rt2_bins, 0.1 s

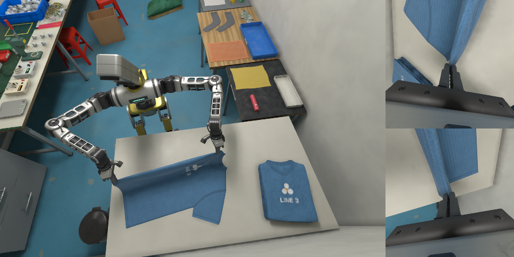R 537 -235 943, 42 0 -91, 91 0 42, 4. L 535 391 942, 42 0 -91, -91 -1 -42, 4. Base. Camera 894 181 1981, -47 9 -88, 27 96 -4

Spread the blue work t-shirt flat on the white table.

0 122 128 122 128 128 128 255 122 128 123 128 128 128 240 128 128 128
